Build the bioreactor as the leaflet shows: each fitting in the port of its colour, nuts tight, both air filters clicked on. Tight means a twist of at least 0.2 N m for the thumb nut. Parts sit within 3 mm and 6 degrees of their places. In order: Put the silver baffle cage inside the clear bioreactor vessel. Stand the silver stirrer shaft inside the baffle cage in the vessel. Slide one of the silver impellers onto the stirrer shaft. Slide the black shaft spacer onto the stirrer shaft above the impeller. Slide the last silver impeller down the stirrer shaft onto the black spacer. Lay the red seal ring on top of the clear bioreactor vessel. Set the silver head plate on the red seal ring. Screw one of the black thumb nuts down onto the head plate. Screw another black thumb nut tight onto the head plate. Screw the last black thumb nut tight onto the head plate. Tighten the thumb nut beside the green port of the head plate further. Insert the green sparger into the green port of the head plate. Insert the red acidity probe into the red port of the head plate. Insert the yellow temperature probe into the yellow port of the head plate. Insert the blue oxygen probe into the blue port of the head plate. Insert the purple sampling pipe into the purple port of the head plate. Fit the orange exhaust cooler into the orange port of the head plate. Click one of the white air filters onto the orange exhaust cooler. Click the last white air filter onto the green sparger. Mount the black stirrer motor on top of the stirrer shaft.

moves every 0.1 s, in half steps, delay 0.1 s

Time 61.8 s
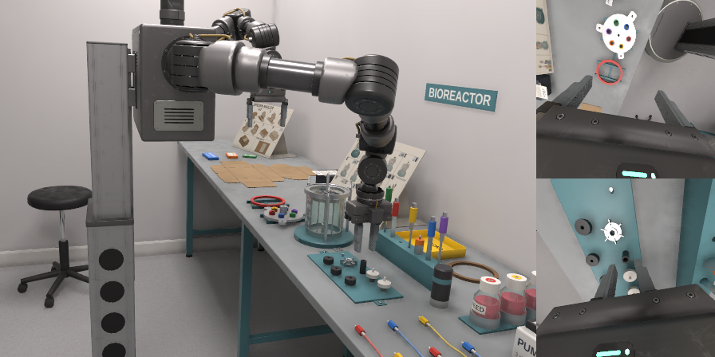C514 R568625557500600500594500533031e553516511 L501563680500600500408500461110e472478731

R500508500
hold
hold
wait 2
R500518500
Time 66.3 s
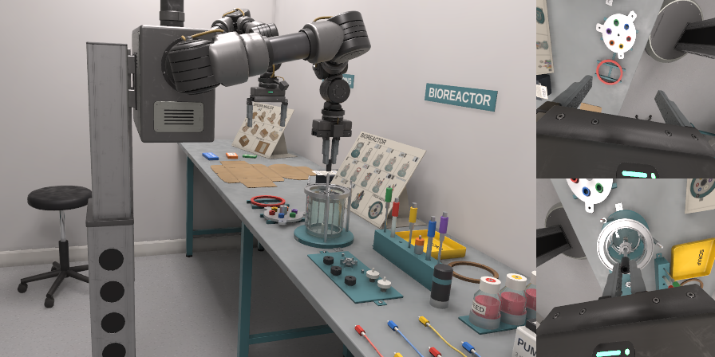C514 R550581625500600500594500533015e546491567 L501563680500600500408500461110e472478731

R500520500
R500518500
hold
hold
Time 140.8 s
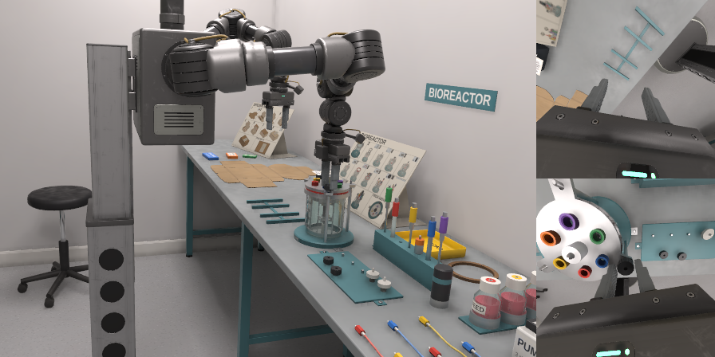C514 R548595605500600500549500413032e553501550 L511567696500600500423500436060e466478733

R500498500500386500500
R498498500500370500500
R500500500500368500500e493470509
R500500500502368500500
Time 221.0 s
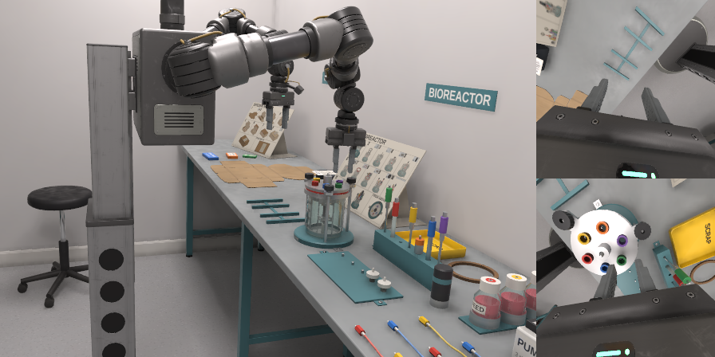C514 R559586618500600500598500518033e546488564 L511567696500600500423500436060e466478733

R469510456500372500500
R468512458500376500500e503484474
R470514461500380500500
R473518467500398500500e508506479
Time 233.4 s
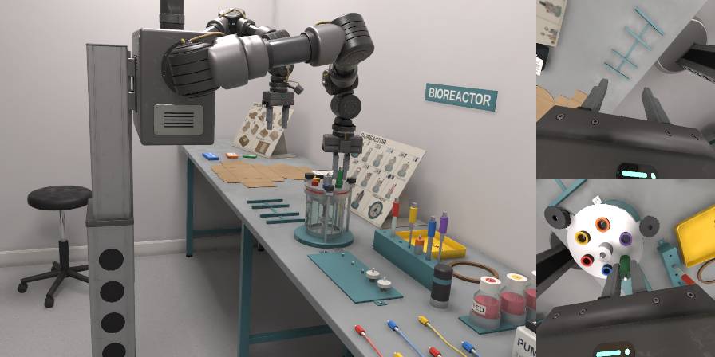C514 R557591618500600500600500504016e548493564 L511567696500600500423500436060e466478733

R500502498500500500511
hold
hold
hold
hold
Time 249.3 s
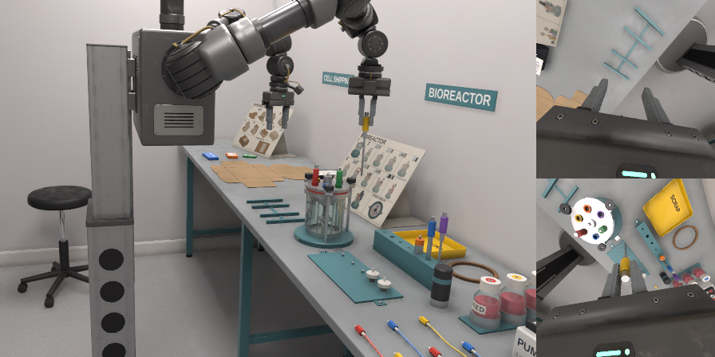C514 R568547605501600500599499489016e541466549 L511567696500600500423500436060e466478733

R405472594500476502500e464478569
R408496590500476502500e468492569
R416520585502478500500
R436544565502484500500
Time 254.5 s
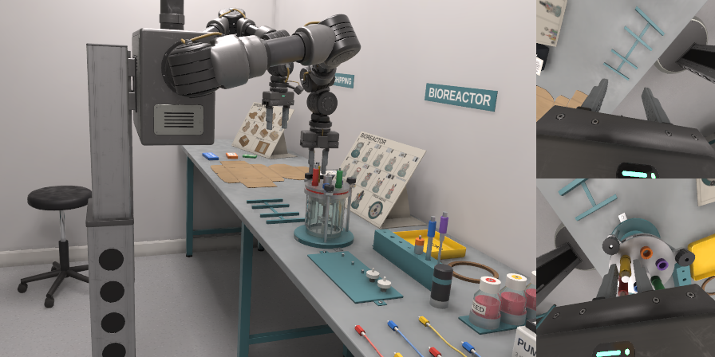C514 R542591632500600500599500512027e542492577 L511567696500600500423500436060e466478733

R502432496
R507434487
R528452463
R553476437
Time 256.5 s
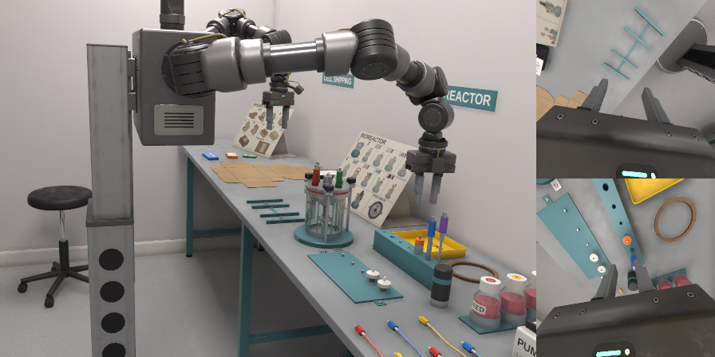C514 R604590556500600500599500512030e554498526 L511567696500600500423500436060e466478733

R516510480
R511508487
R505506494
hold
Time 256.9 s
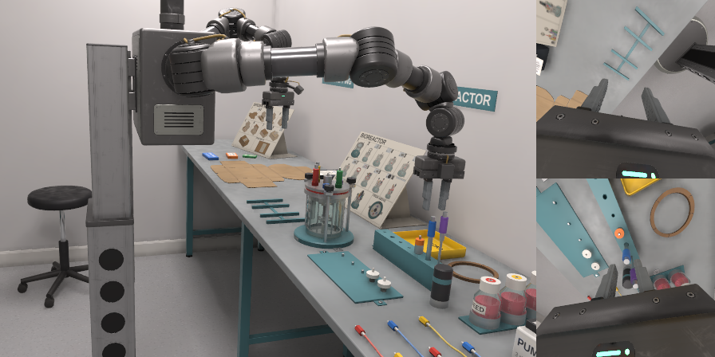C514 R607592552500600500599500512030e555502526 L511567696500600500423500436060e466478733

hold
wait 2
R500520500
R500540500
R500556500
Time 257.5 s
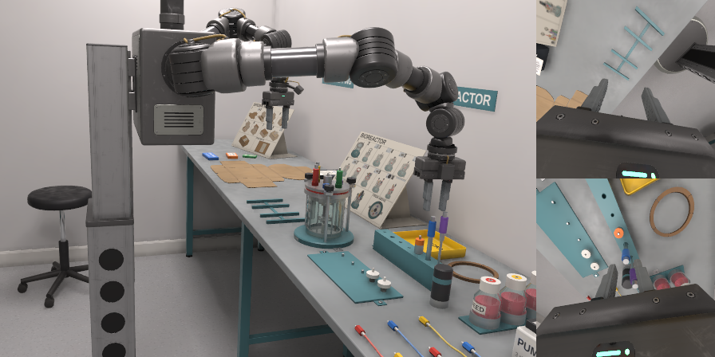C514 R608593552500600500599500512030e555503526 L511567696500600500423500436060e466478733

R500556500
R500546500
R498532500
R500516500
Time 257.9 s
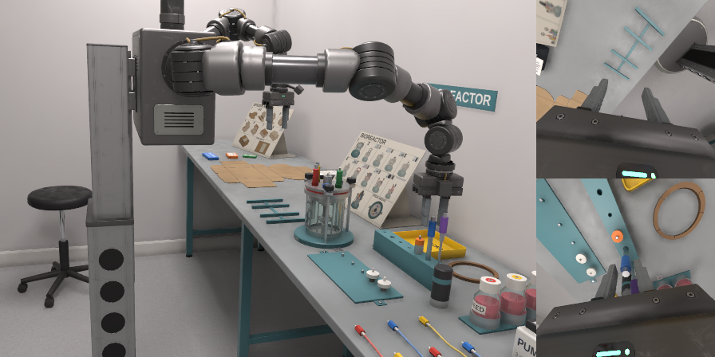C514 R608604552500600500599500512030e555510528 L511567696500600500423500436060e466478733

R500506500
hold
R498500500500500500478
hold
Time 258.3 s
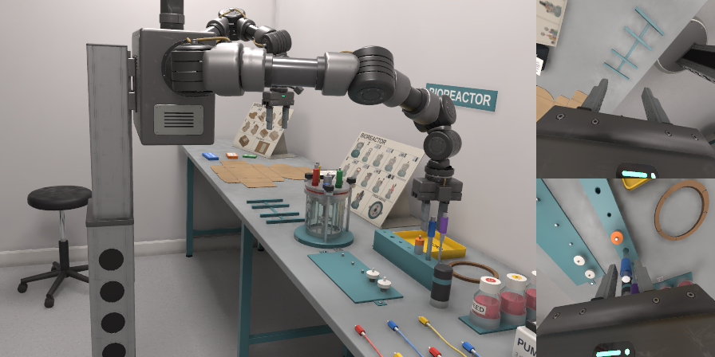C514 R608606552500600500599500512030e555512528 L511567696500600500423500436060e466478733

hold
hold
hold
hold
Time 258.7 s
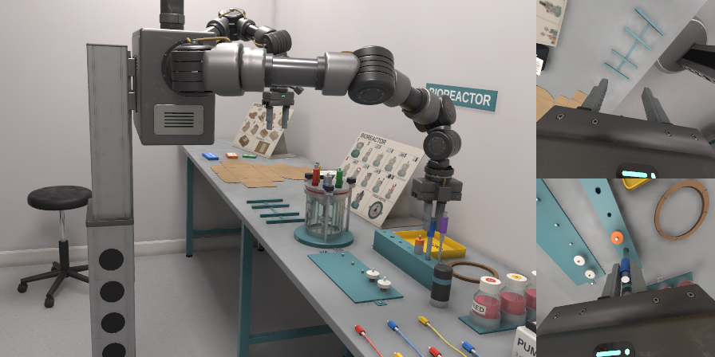C514 R607606552500600500599500512016e555512528 L511567696500600500423500436060e466478733

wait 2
R500474498
R500446500
R500408500
R498388502
R496386504
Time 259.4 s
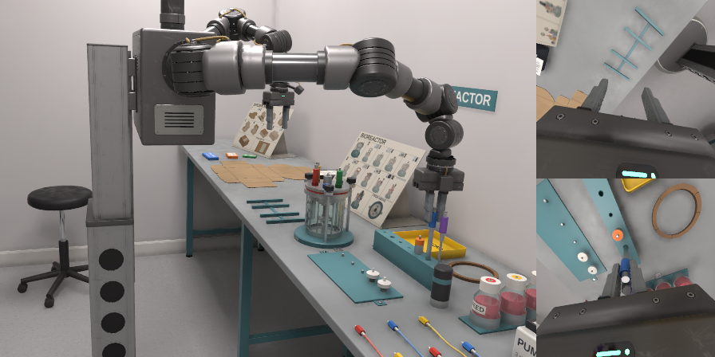C514 R608597552500600500599500512016e555506526 L511567696500600500423500436060e466478733

R487404513
R466424534e489442495
R443434558e487442494
R425442578e486444502
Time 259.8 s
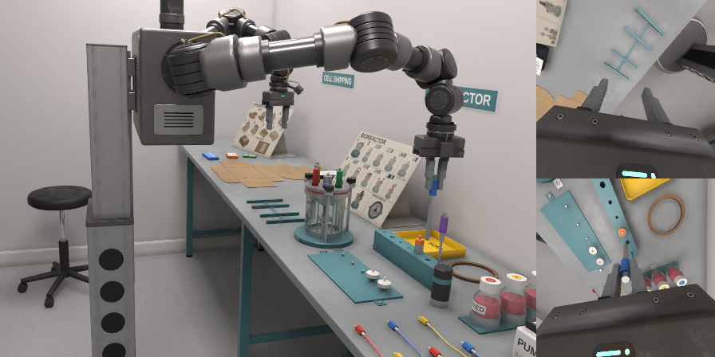C514 R605578555500600500599500512016e553493524 L511567696500600500423500436060e466478733

R414446589e485446510
R409452595e485448525
R407456596e482446534
R407460594e483452542
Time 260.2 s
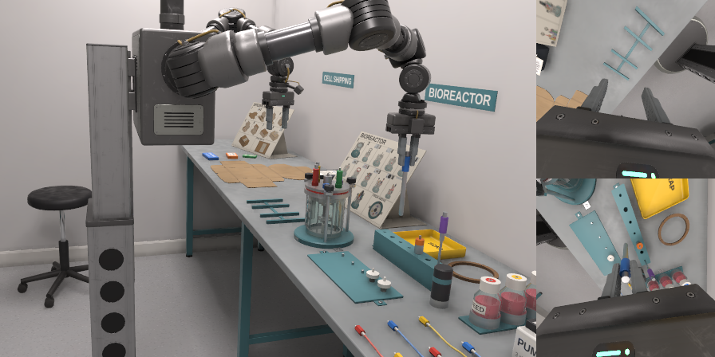C514 R589567571501600500599499512016e550482526 L511567696500600500423500436060e466478733

R409462595e485460549
R407464596e481458560
R407468598e479460566
R407474596e480472568
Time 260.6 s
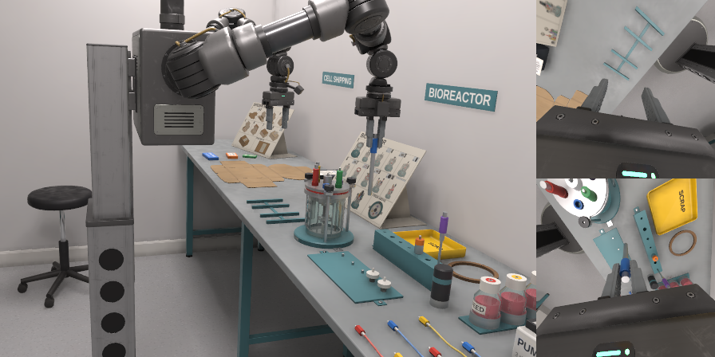C514 R572560590501600500599499512016e547473535 L511567696500600500423500436060e466478733

R409482595e482484570
R421492580e485492565
R434500565
R455508545
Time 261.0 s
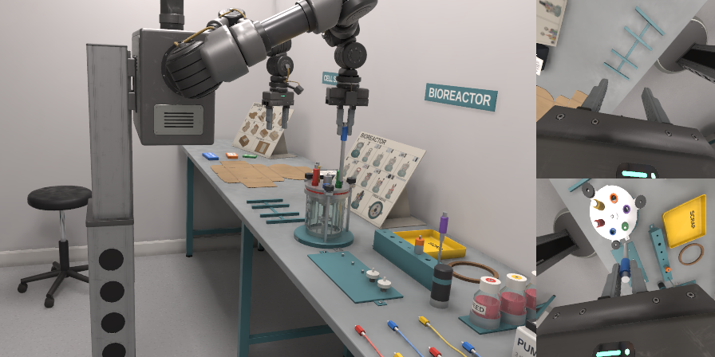C514 R554556608500600500599500512016e543469549 L511567696500600500423500436060e466478733

R471514529
R484516516
R493516507
hold
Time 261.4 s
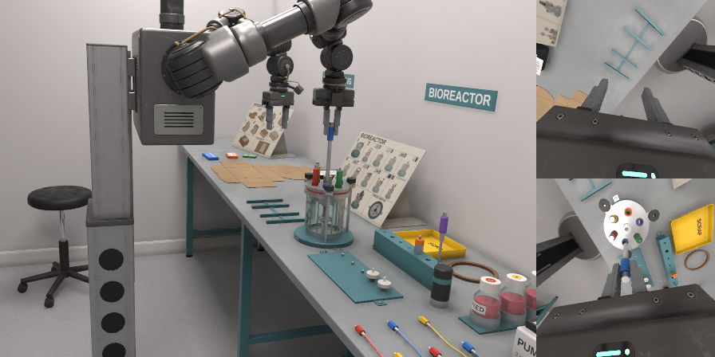C514 R548558615500600500599500512016e542470555 L511567696500600500423500436060e466478733

hold
hold
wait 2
R500506500
R500514500
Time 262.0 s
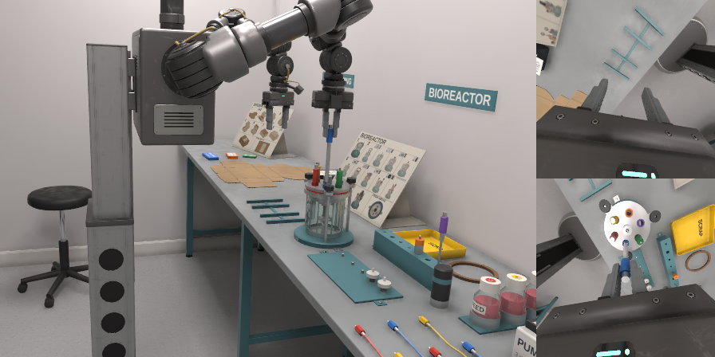C514 R547559615500600500599500512016e543471556 L511567696500600500423500436060e466478733

R500518500
R500514500
R500508500
hold
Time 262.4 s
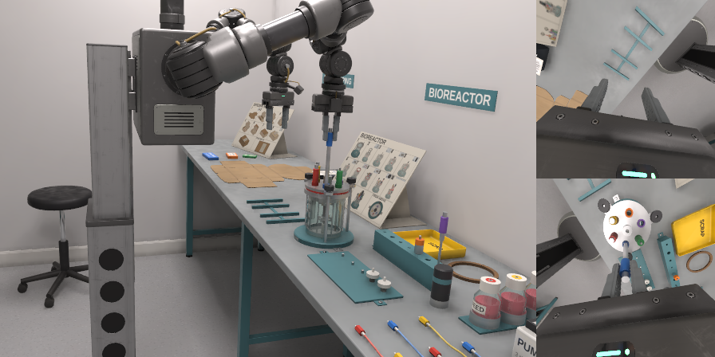C514 R547562615500600500599500512016e543473556 L511567696500600500423500436060e466478733

hold
hold
R500522500
R500548500
R500576500
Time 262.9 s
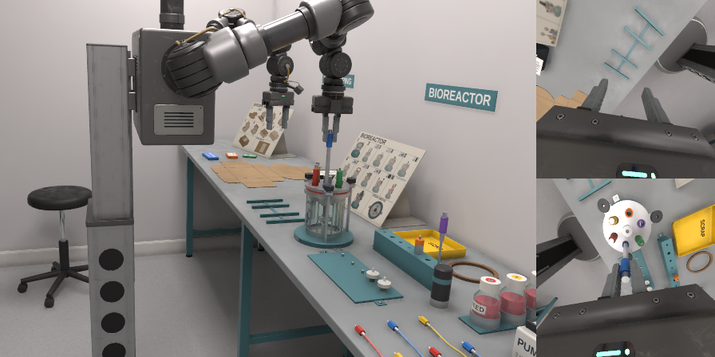C514 R547564615500600500599500512016e544474556 L511567696500600500423500436060e466478733

R500586500e517552512
R500588498
R500578500
R498560500
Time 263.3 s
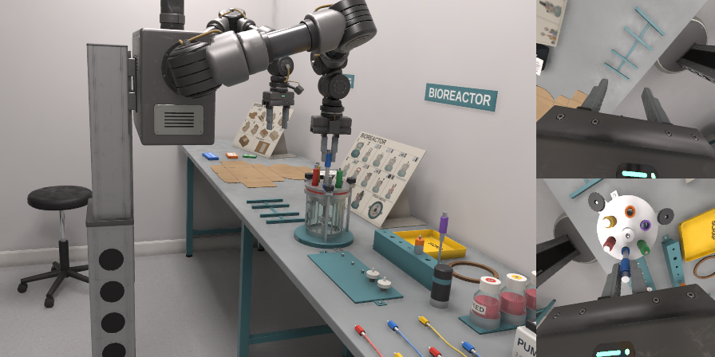C514 R548580615500600500599500512016e547484559 L511567696500600500423500436060e466478733

R498542500
R500530498
R500524498
hold
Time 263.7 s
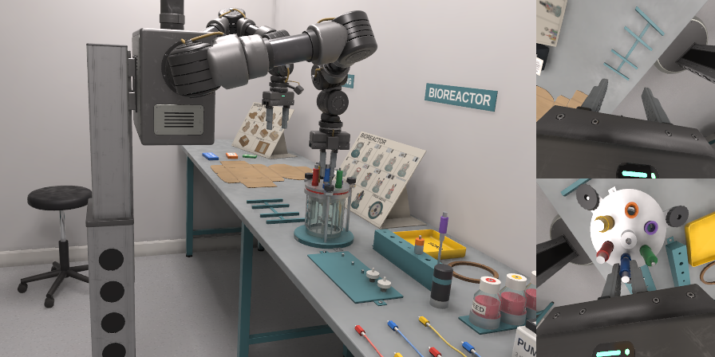C514 R547589615500600500599500512016e549492560 L511567696500600500423500436060e466478733

hold
hold
R500502500500500500510
hold
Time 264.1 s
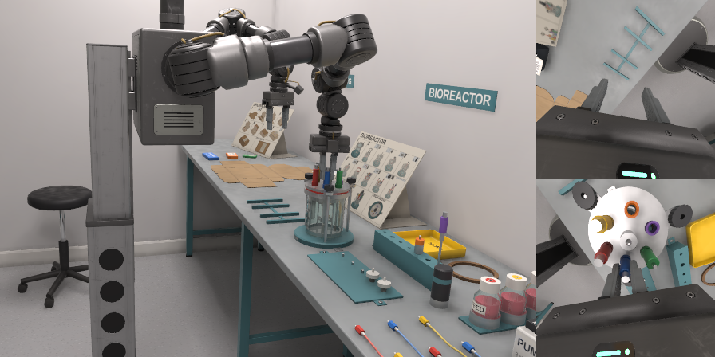C514 R547591615500600500599500512016e549493560 L511567696500600500423500436060e466478733

hold
hold
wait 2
R500472500
R500444498
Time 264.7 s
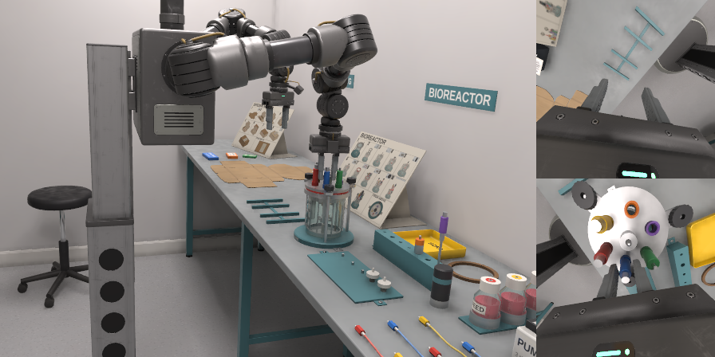C514 R548591615500600500599500512026e549493560 L511567696500600500423500436060e466478733

R505428494e490446485
R512434483500504500500e490448477
R535452458500510500500
R560474430500516500503
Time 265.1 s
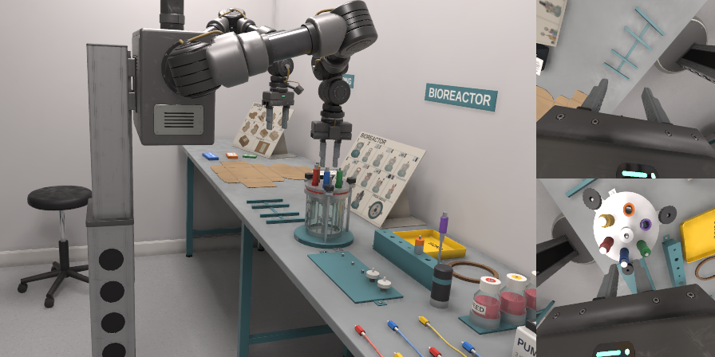C514 R549580614500600500599500511026e548484557 L511567696500600500423500436060e466478733

R583492406500522500500
R592500395500526500500
R594506392500526500500e512506413
R592508391500526500500e507508420
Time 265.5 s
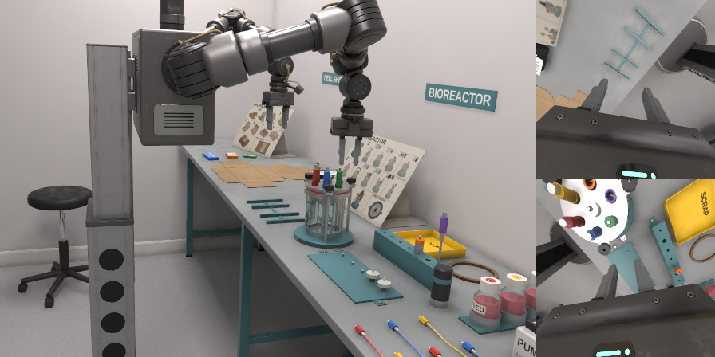C514 R563576598500600500600500498029e550483542 L511567696500600500423500436060e466478733

R592510393500526500500e506514430
R592512393498526500500e503516438
R594516392498526500500e503520450
R594518392500526500500e503522458
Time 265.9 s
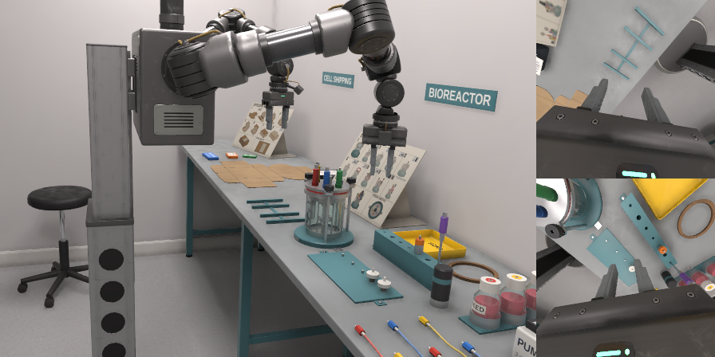C514 R580578577500600500598500481029e551486527 L511567696500600500423500436060e466478733

R594518394500526498500e506530466
R590518397500524498503e509540477
R580518408498522498500
R565520425500518500500
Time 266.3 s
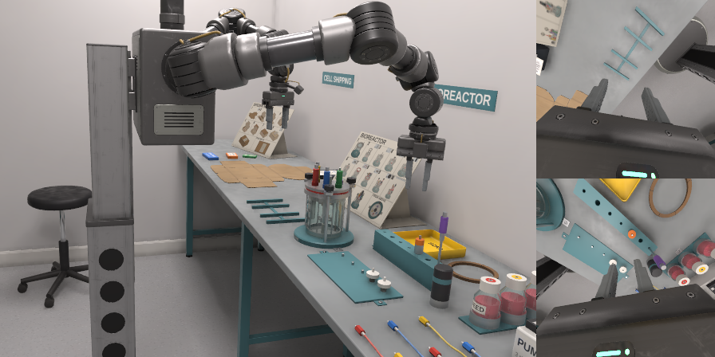C514 R599582556500600500593500464030e552491520 L511567696500600500423500436060e466478733

R548516447500514500500
R532512463498510498500
R520508480498506498500
R511506487
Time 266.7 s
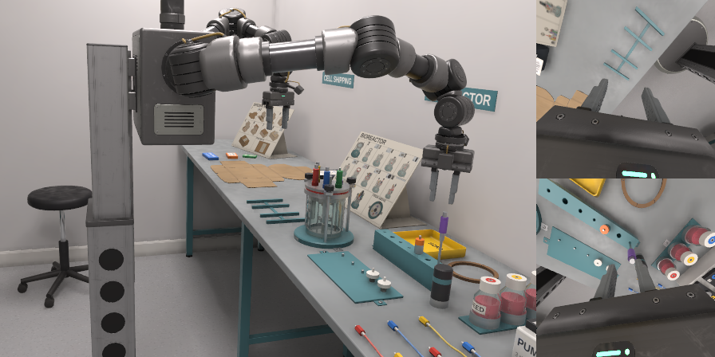C514 R609585544500600500589501454032e553497522 L511567696500600500423500436060e466478733

R507504495
hold
hold
hold
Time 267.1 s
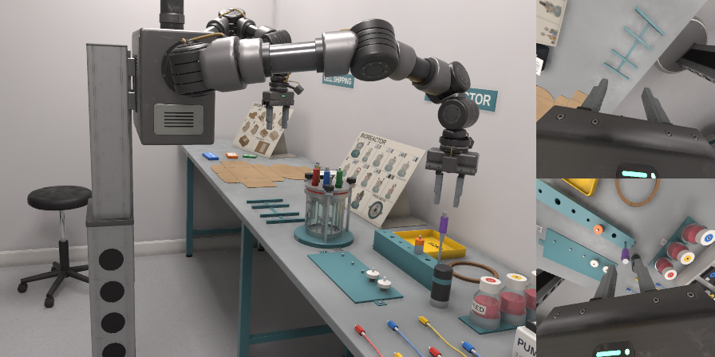C514 R611586542500600500588500453032e554499523 L511567696500600500423500436060e466478733

R498500500
hold
hold
hold
R500520500
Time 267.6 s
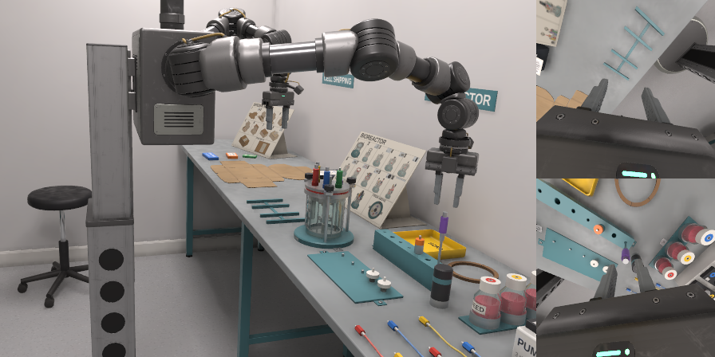C514 R611586542500600500588500453032e554499522 L511567696500600500423500436060e466478733

R500540500e504534498
R498556500
R500556498
R500546498
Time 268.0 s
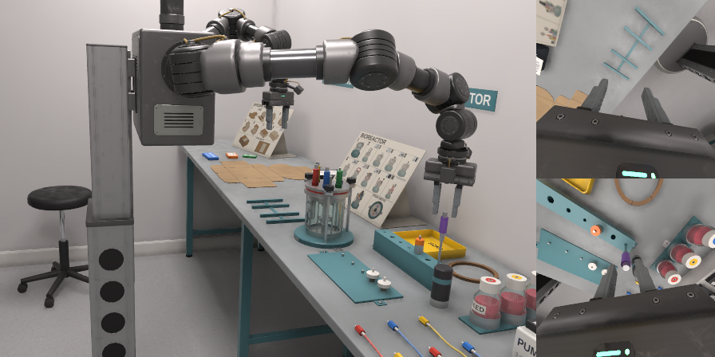C514 R611594542500600500588500453032e554504522 L511567696500600500423500436060e466478733

R500534500
hold
hold
R500500500
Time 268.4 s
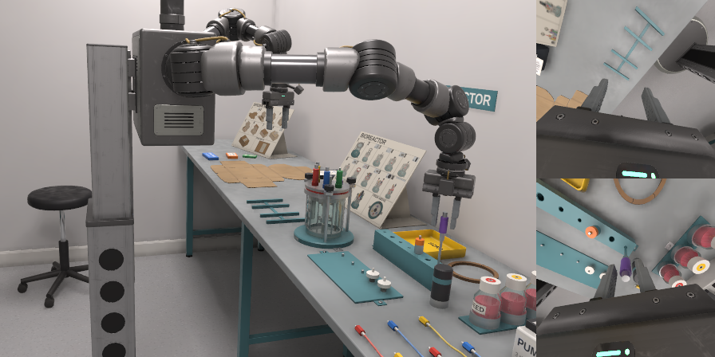C514 R611600542500600500588500453032e555509523 L511567696500600500423500436060e466478733

R500500500500500500476
hold
hold
hold
hold
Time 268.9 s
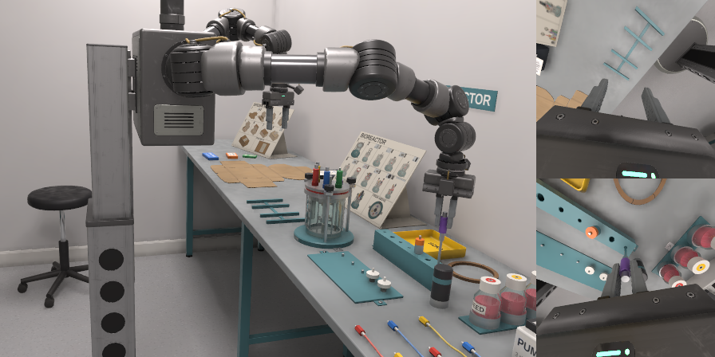C514 R611600542500600500588500453016e555509523 L511567696500600500423500436060e466478733

hold
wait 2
R500474500
R500444500
R498414500
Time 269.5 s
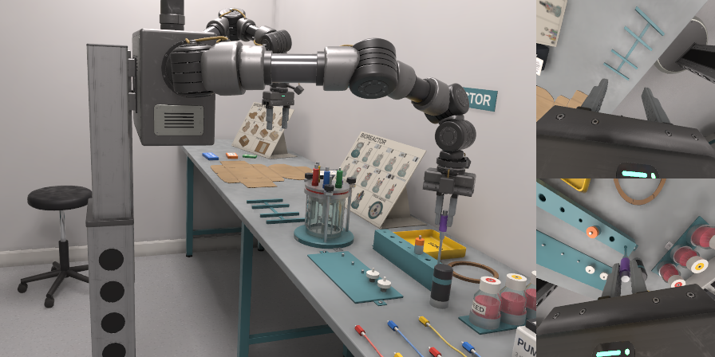C514 R611597542500600500588500453016e555508523 L511567696500600500423500436060e466478733

R493402505
R481402528
R466412555
R451422581e487436511
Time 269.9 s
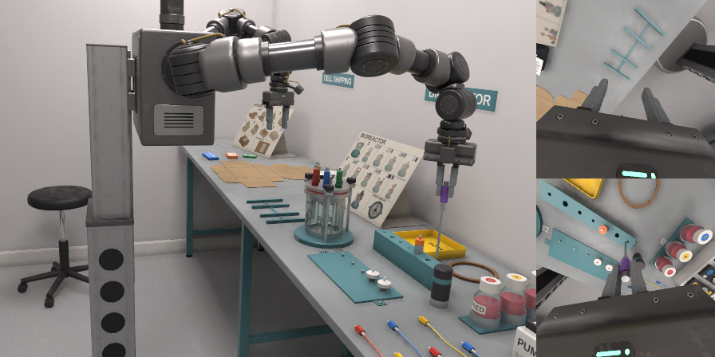C514 R609579545501600500588500453016e553497521 L511567696500600500423500436060e466478733

R443422594e485430525
R439424602e482430534
R436428604e481434544
R434432607e478436552
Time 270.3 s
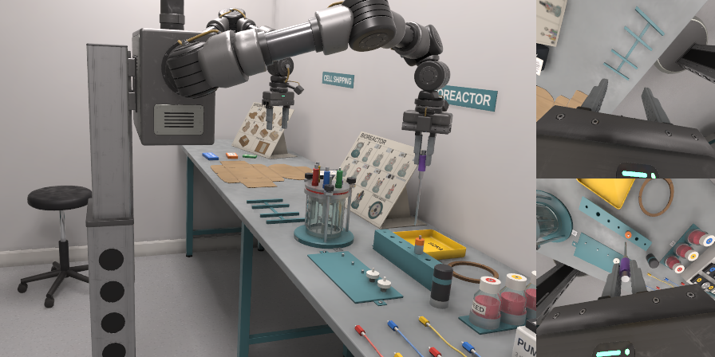C514 R598564563501600500588499453016e550484525 L511567696500600500423500436060e466478733

R434436607e473436559
R434438609e473444565
R434442609e468446571
R431446611e468454575
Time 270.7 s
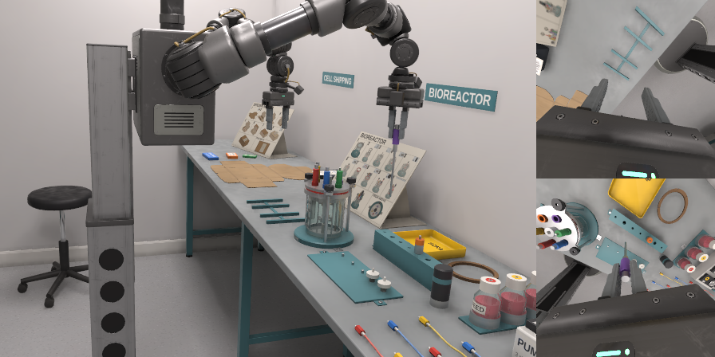C514 R585552585500600500588500453016e546471536 L511567696500600500423500436060e466478733

R431450613e467464579
R431456617e465470585
R431466615e458472588
R431484613e460484588
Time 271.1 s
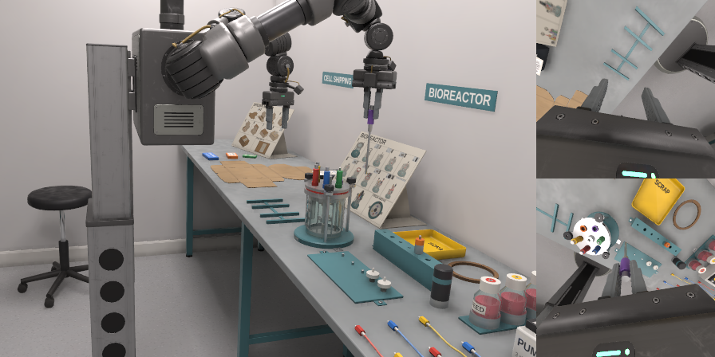C514 R572542607500600500588500453016e539464552 L511567696500600500423500436060e466478733

R436504604e469504581
R449528583
R466548555
R485552527
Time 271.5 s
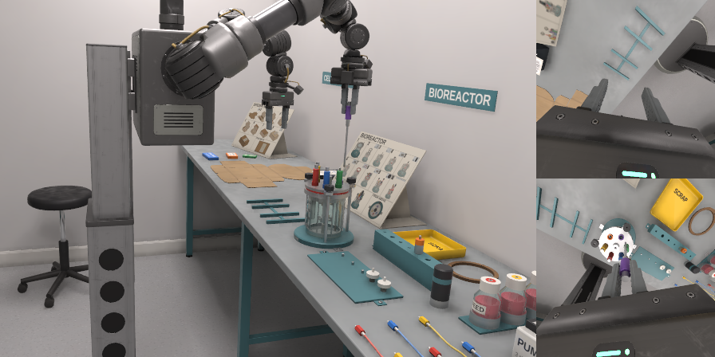C514 R560544626500600499588499453016e533463568 L511567697500600500423500436060e466478733

R497544508
R500530500
R498520498
R498510500
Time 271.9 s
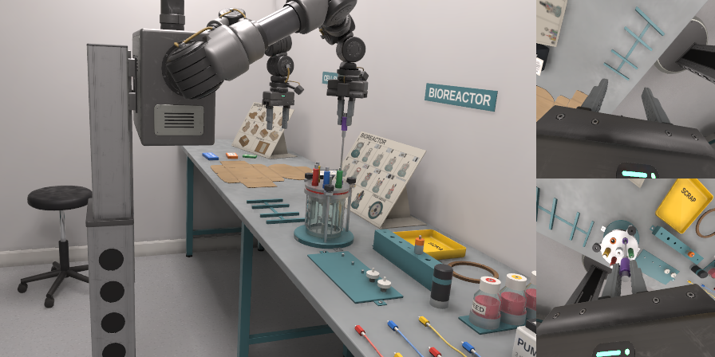C514 R559552628500600500588500453016e535469571 L511567696500600500423500436060e466478733

hold
hold
hold
hold
R500506500
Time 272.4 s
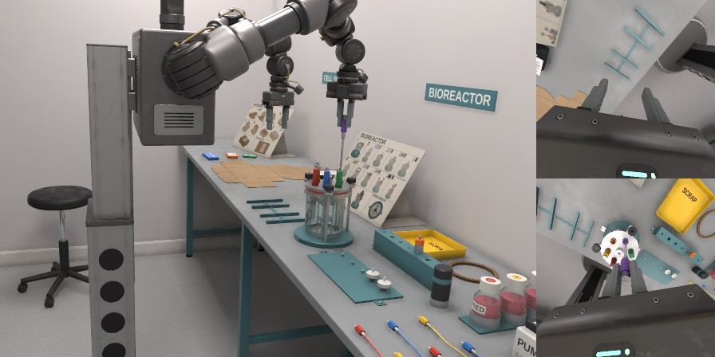C514 R559553628500600500588500453016e536470571 L511567696500600500423500436060e466478733

R500512500
R500516500
R502516500
hold
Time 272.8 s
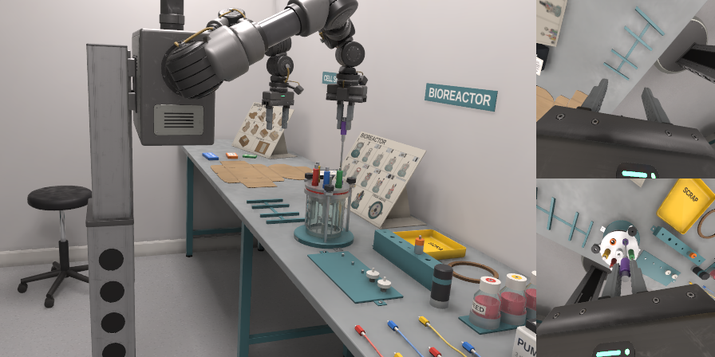C514 R559555628500600500588500453016e536471571 L511567696500600500423500436060e466478733

R500504498
hold
hold
hold
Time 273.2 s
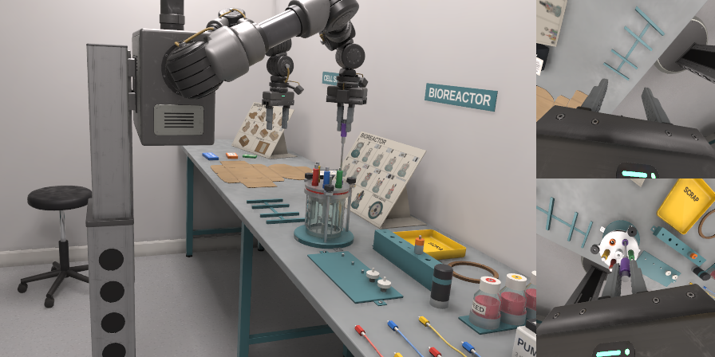C514 R559556628500600500588500453016e537472571 L511567696500600500423500436060e466478733

R500520500
R500544500
R500570500
R500582500e519546506
R500590500e519552506
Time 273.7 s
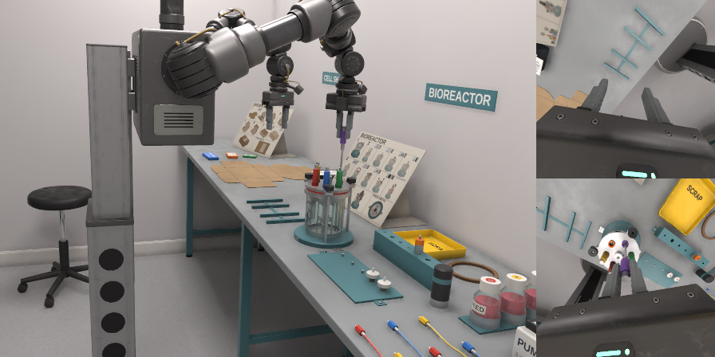C514 R559564628500600500588500453016e539476571 L511567696500600500423500436060e466478733

R500586500e517554508
R498582500e515554508
R498568500e511546505
R500552498e508534505
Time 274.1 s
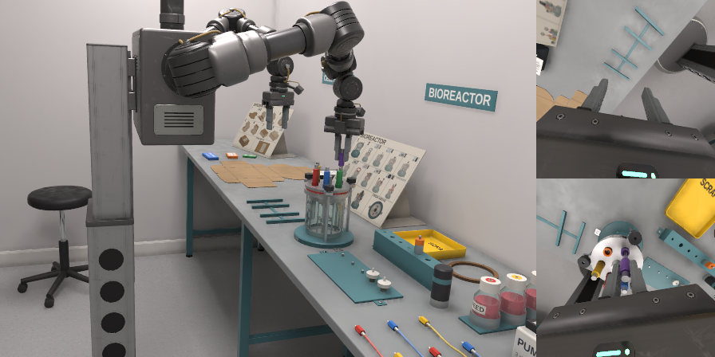C514 R559581628500600500588500453016e542487573 L511567696500600500423500436060e466478733

R500538498
R500526500
R500522500
hold
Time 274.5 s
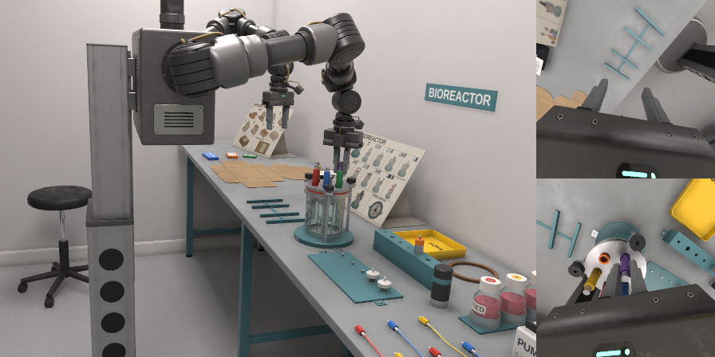C514 R559589628500600500588500453016e544493574 L511567696500600500423500436060e466478733

hold
hold
R500502500500500500511
hold
hold
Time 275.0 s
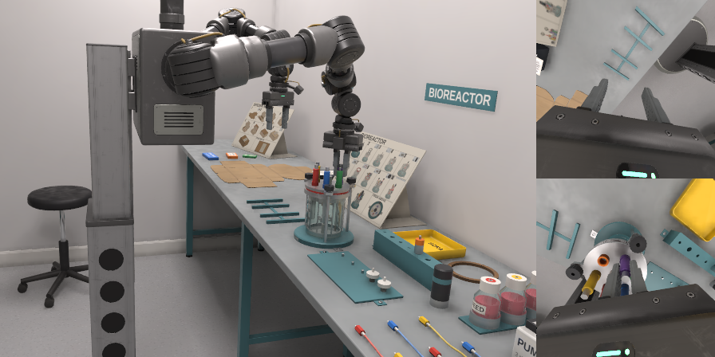C514 R559591628500600500588500453016e544494574 L511567696500600500423500436060e466478733

hold
hold
hold
R500474498
R500448498
